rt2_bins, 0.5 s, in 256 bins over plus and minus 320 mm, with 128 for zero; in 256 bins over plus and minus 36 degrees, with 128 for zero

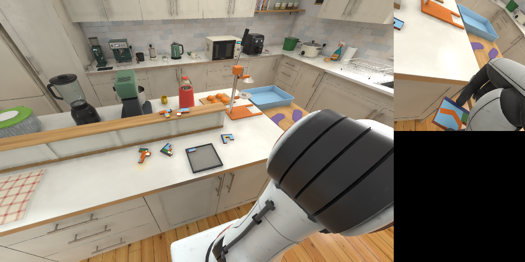R 275 -443 155, 0 0 -100, 84 -55 0, 30, tips 21 31 177, 21 101 178, 9 64 89, -14 61 79, -31 59 72. Base. Head -17 41. Camera 20 130 742, 72 -22 -66, -30 -95 0

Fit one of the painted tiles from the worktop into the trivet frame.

0 150 144 123 129 127 94 227 128 128 128 128 128 128 128 128 128 128 128 128 128 128 128 128 128 128 128 128
